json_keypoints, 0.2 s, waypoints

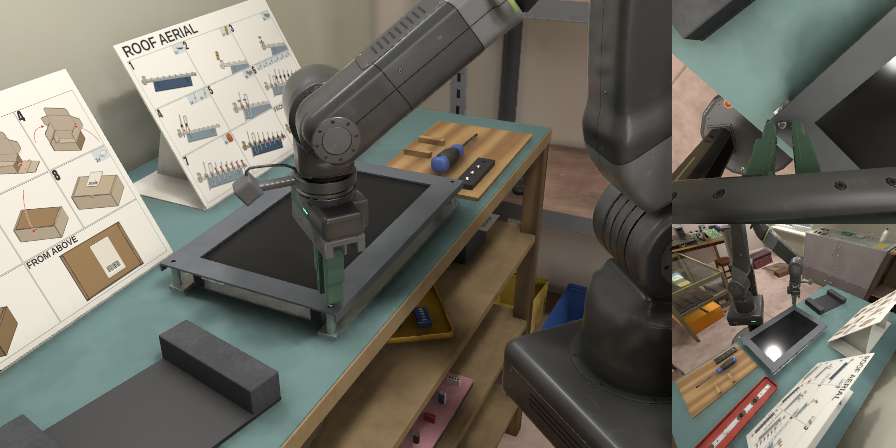R 200 352 70, 0 0 -100, 100 1 0, 15. Base. Camera -507 599 549, 83 -30 -47, -36 -93 -4
{"arm": {"points": [199.9, 352.4, 190.4, 182.8, 352.3, 70.3, 217.6, 352.5, 70.4]}, "base": [0.0, 0.0, 0.000]}

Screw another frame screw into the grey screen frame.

{"arm": {"points": [220.1, 326.7, 206.4, 203.4, 323.4, 86.3, 237.6, 329.7, 86.4]}, "base": [-0.1, -0.1, 0.000]}
